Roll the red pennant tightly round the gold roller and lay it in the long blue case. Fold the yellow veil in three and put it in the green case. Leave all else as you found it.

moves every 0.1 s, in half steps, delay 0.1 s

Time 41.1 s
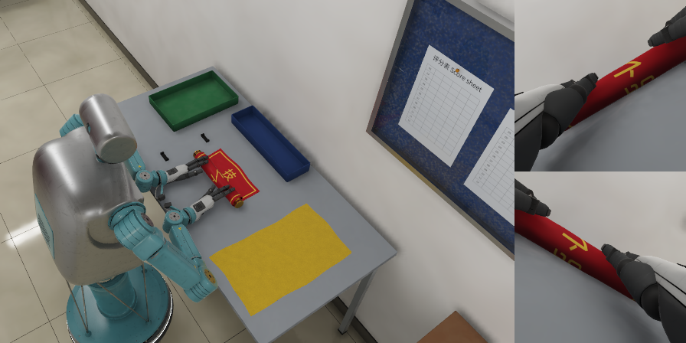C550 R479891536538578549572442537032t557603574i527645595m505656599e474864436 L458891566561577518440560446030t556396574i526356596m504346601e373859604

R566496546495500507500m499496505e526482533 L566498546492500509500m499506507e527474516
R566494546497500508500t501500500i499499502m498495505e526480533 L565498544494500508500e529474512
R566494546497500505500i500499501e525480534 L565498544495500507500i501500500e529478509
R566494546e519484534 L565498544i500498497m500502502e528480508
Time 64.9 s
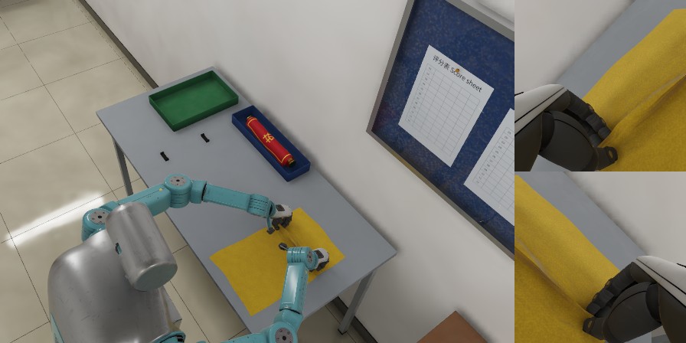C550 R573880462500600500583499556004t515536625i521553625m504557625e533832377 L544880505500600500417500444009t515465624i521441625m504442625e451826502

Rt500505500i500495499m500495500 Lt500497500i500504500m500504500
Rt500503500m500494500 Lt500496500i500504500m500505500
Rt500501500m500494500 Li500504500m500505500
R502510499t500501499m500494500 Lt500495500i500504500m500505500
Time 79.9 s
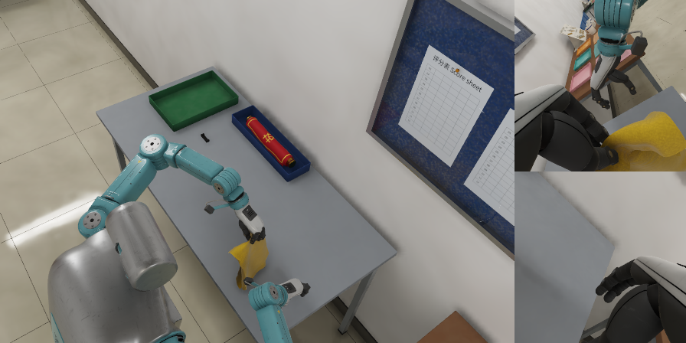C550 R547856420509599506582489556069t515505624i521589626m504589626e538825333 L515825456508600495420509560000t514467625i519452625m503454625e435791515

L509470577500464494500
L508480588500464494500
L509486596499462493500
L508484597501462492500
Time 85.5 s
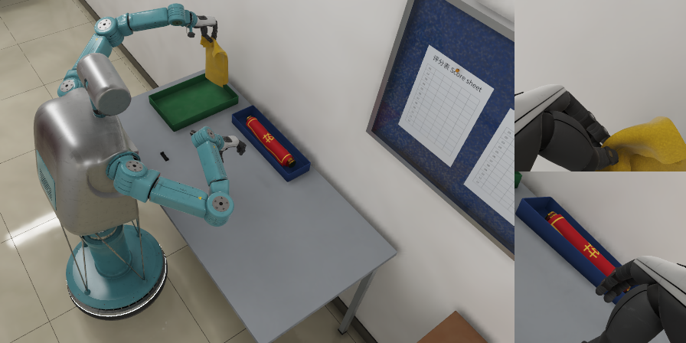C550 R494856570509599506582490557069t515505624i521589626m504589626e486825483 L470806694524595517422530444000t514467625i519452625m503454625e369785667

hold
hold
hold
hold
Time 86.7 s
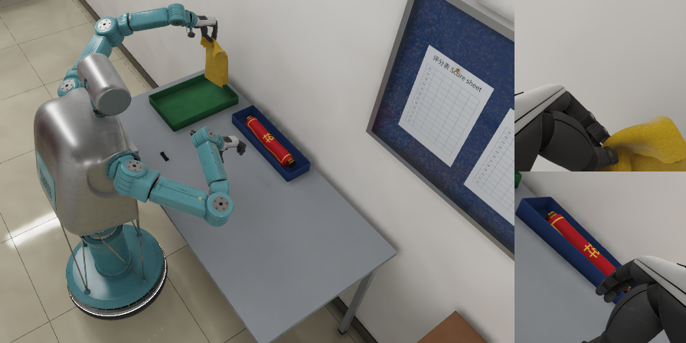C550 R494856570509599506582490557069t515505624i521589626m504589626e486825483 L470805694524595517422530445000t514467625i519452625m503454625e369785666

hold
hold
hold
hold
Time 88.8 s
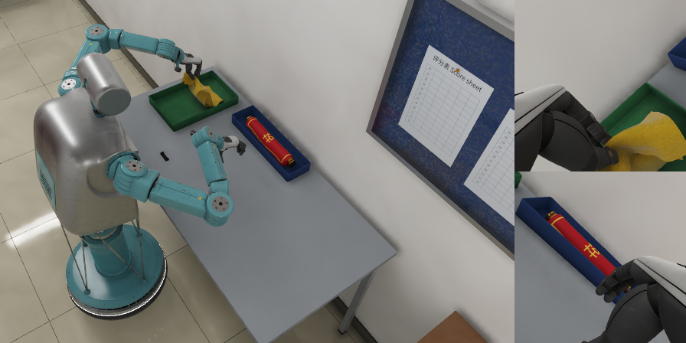C550 R494856570509599506582490557069t515505624i521589626m504589626e486825483 L449847677507600506419509442000t514467625i519452625m503454625e353799673

L449566462492500509500
L450566464492500509500
L453566464495500510500
L455564467495500510500
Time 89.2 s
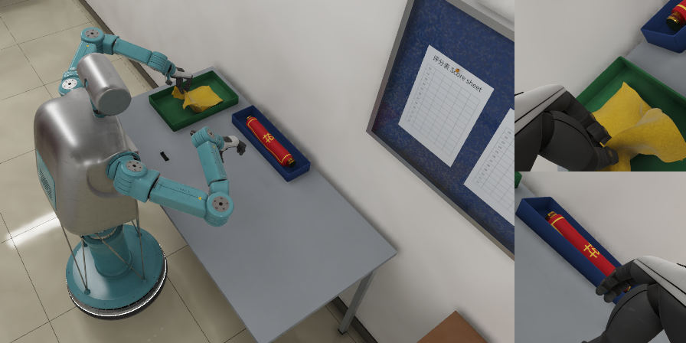C550 R494856570509599506582490557069t515505624i521589626m504589626e486825483 L437863668500600500419500441000t514467625i519452625m503454625e346805673

L459558472495500507500
L467552478495500504500
L477544483m502506497e490508501
L488526489t502483494i501507497m502501498e497504500
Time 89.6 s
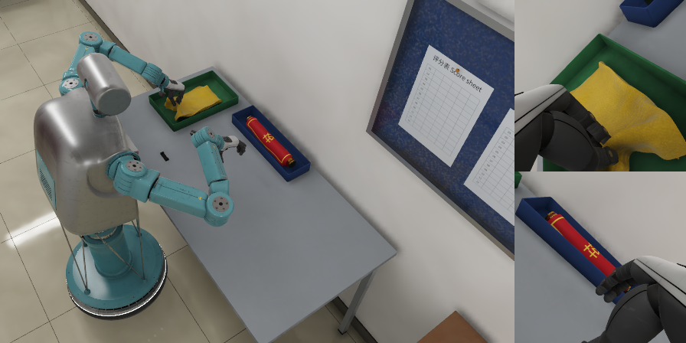C550 R494856570509599506582490557069t515505624i521589626m504589626e486825483 L429874663496600497419495441000t514467625i519452625m503454625e343808673

Lt501494498i502494500m501491500
Lt501503499i502483502m500484500
Lt500505500i501484500m500484500
Lt500507501i501488500
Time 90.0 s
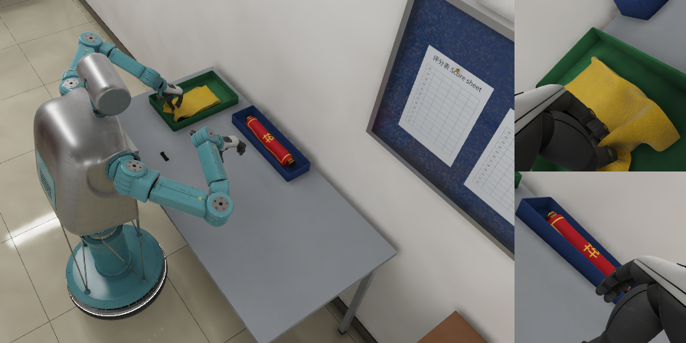C550 R494856570509599506582489557069t515505624i521589626m504589626e486825483 L428877661496600497419495441004t515465624i521446625m504446625e343809673

Li500496499m501496500
Lt500501500
Li500501500
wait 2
L503472503
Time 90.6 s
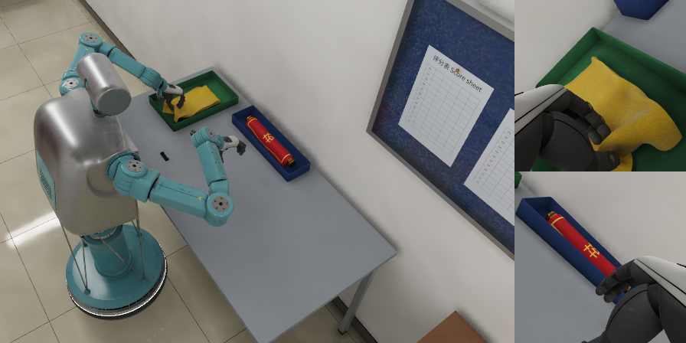C550 R494856570509599506582490557069t515505624i521589626m504589626e486825483 L428877661496600497419495441020t515471624i521435625m504435625e343809673

L509446508502500499500t500498500i500502500m500502500
L524442519503500497500i500501500m500501500
L542456530503500497500t501492498i500505499m500502499
L564474545502500496500t500499500i499500500m499500500
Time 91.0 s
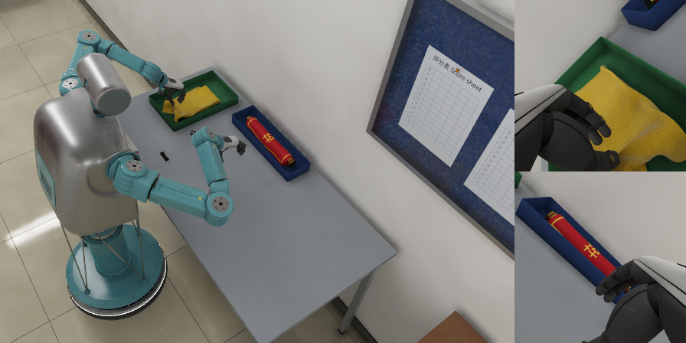C550 R494856570509599506582489557069t515505624i521589626m504589626e486825483 L430869663497600498419496441018t515469624i521437625m505437625e343806673

L578490556503500495500t501494498i500504499m500502499e557492498
L585506561t500502501i500500501m500501501e570496495
L586514563t500498500i500502500m500501500e577504491
L588522564502500499500t500492498i500506498m500503499e580512486
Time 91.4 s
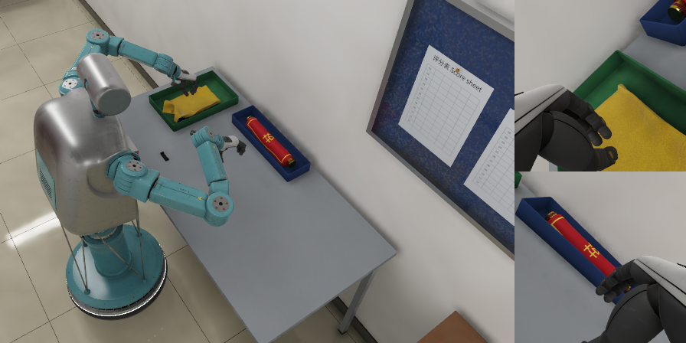C550 R494856570509599506582490557069t515505624i521589626m504589626e486825483 L445866674499600499419499441011t516465623i521440625m504438625e355804673

L582522561t500502501i500499500m500501500
L551514538
Lm500499501
L501502502
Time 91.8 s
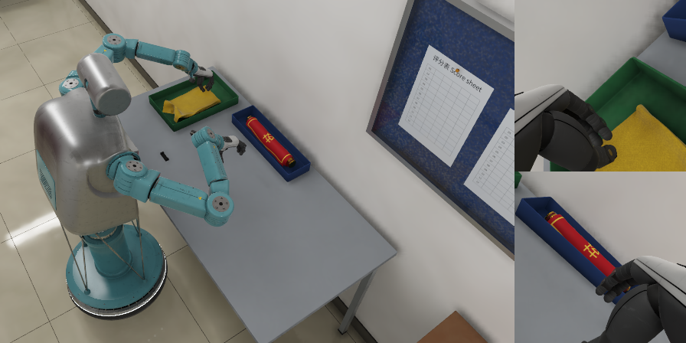C550 R494856570509599506582490557069t515505624i521589626m504589626e486825483 L461870685499600499419499441010t516465624i521440625m504439625e369807670

hold
hold
hold
L496522498
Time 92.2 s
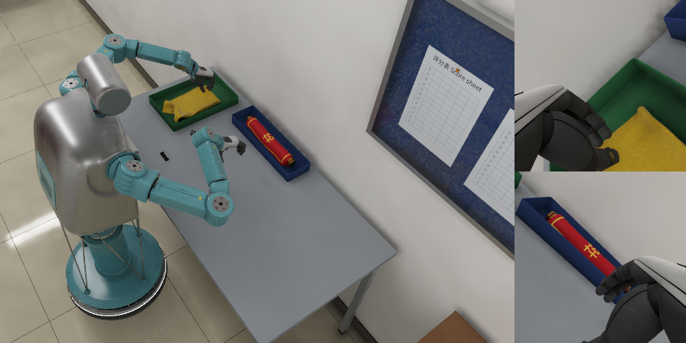C550 R494856570509599506582490557069t515505624i521589626m504589626e486825483 L461870685500600500419500441014t515468625i521439625m504439625e370807670

L495544497
L495550497
L499538498
L499522498
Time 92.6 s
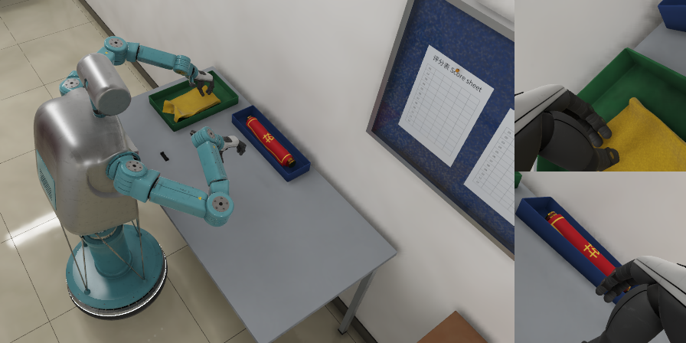C550 R494856570509599506582490557069t515505624i521589626m504589626e486825483 L460877685500600500419500441014t515468625i521439625m504439625e370810670

hold
hold
hold
L511504506
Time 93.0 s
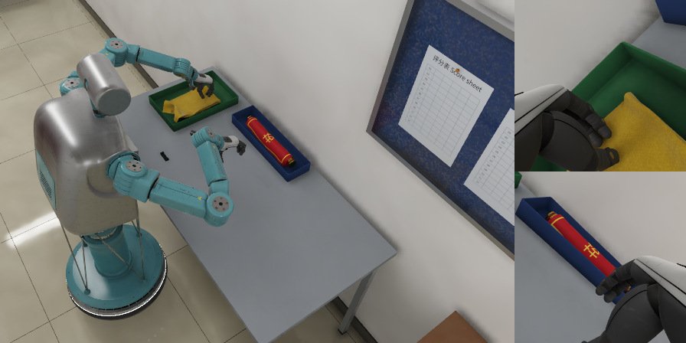C550 R494856570509599506582489557069t515505624i521589626m504589626e486825483 L460879685500600500419500441014t515468625i521439625m504439625e370812669

L522504516
L530504522t499500500
L532504525i500499501m500499501
L534504524e541502483
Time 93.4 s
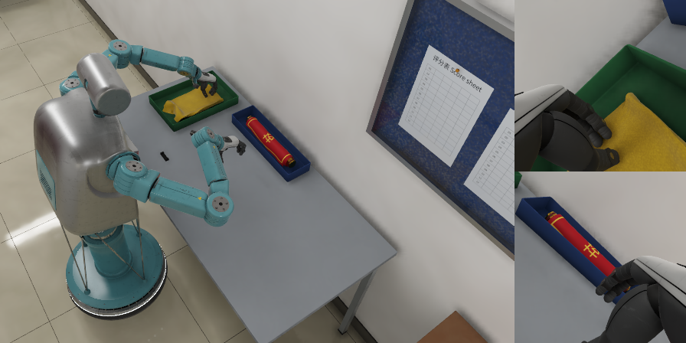C550 R494856570509599506582490557069t515505624i521589626m504589626e486825483 L465879688500600500419500441014t515468625i521439625m504439625e374812668

L533504522t500499499
L522504516
Li500497501m500498501
hold
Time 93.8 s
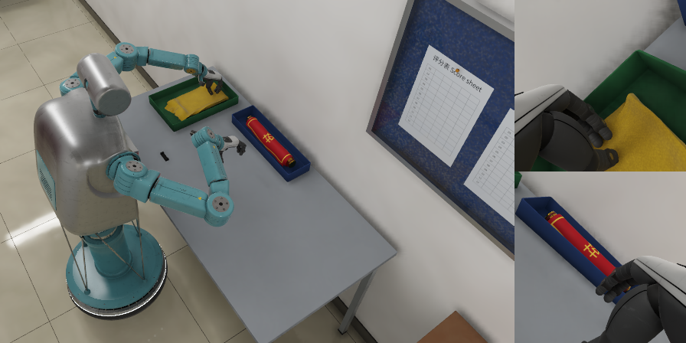C550 R494856570509599506582489557069t515505624i521589626m504589626e486825483 L470879692500600500419500441013t515467624i521440625m504439625e381813665

hold
Lm499498500
L498488501i501497500
L497458500i501496500
L491436492t500500501i500499500
L477434483i500501500m501501500
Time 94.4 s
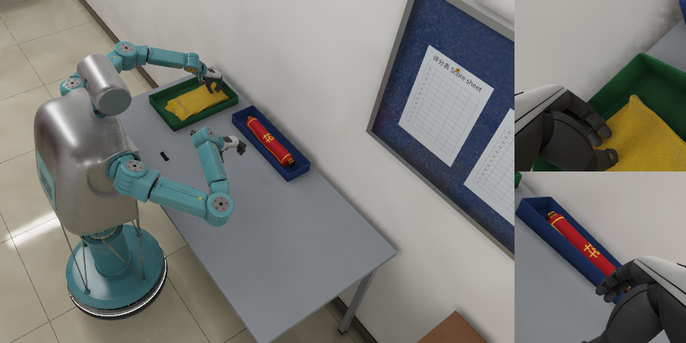C550 R494856570509599506582490557069t515505624i521589626m504589626e486825483 L470876692500600500419500441015t515467624i522437626m503438625e380811665

L461444470t500507501i500495500m501494500
L445452461t500512500i500489500m501489500e438462523
L431458451t500517500i500484500m500484500
L426460445t500518500i500482500m500482500
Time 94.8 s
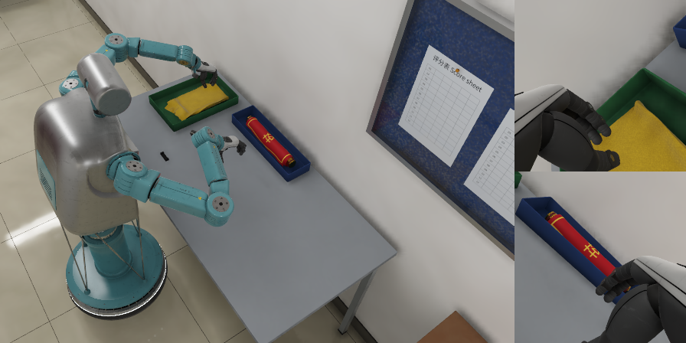C550 R494856570509599506582490557069t515505624i521589626m504589626e486825483 L461862685500600501419501441030t515475625i522430626m504430625e366802671

L426462445t501518500i500483500m500483500
L426464445
L424464444
L423462445e438482501
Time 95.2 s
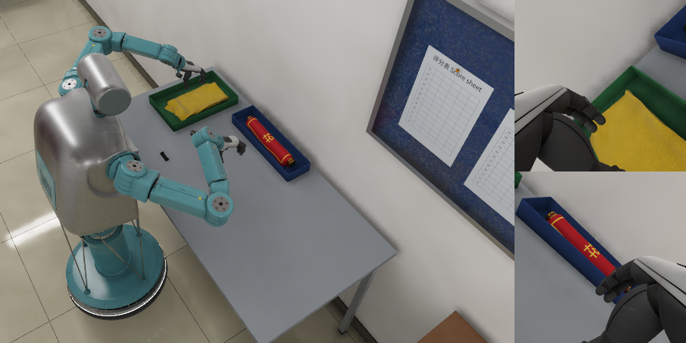C550 R494856570509599506582490557069t515505624i521589626m504589626e486825483 L447855675501600501419501441066t515493625i522412626m504413626e354800673

L423462445e438482499
L426462445e439490497
L426462445e442490495
L424462444
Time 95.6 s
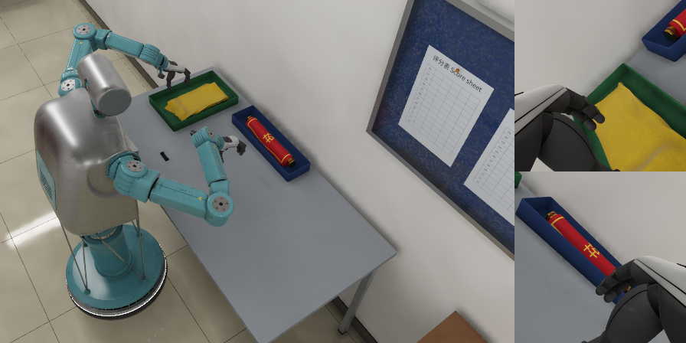C550 R494856570509599506582490557069t515505624i521589626m504589626e487825483 L431847664501600501419501441070t516496625i522411626m504411626e341797673

L441472456
L470488478
hold
hold
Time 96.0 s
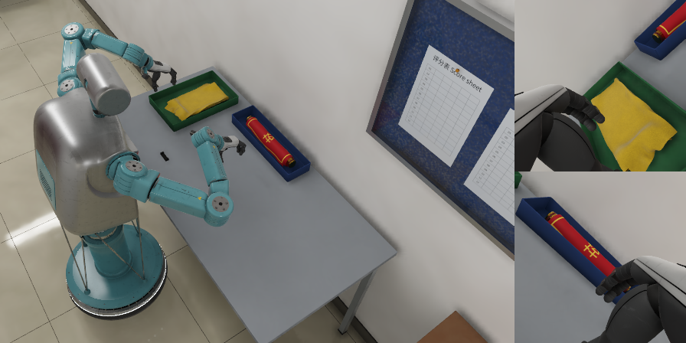C550 R494856570509599506582490557069t515505624i521589626m504589626e486825483 L419841655501600501419501441070t516496625i522411626m504411626e332796671

hold
hold
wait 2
L502500499
hold
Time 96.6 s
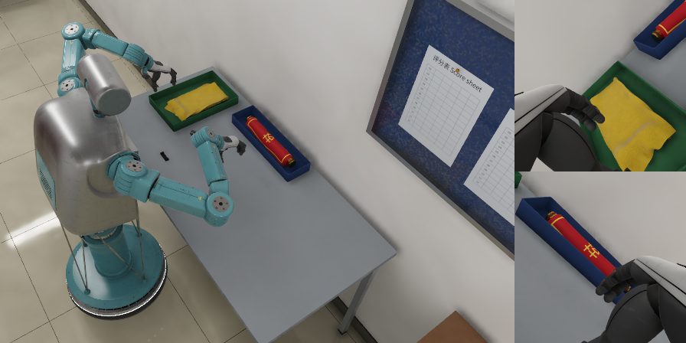C550 R494856570509599506582490557069t515505624i521589626m504589626e486825483 L419841655500600500419500441070t516496625i522411626m504411626e332796671

hold
hold
hold
hold
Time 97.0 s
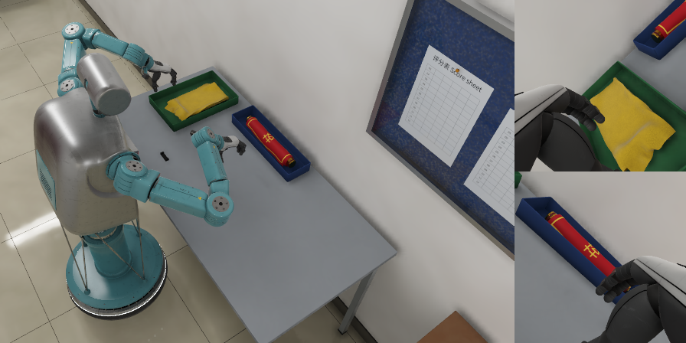C550 R494856570509599506582490557069t515505624i521589626m504589626e486825483 L419841655500600500419500441070t516496625i522411626m504411625e333796672

hold
hold
hold
hold
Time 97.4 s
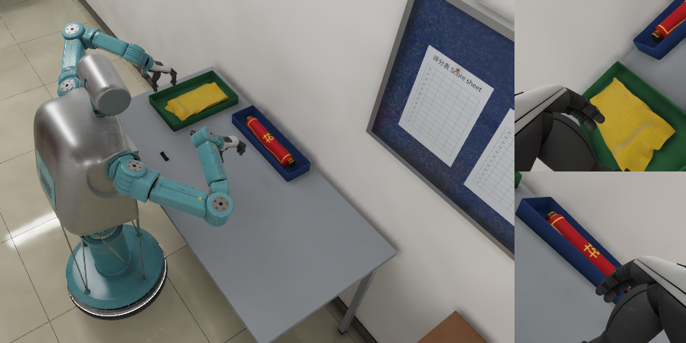C550 R494856570509599506582490557069t515505624i521589626m504589626e486825483 L419841655500600500419500441070t516496625i522411626m504411626e333796672

done
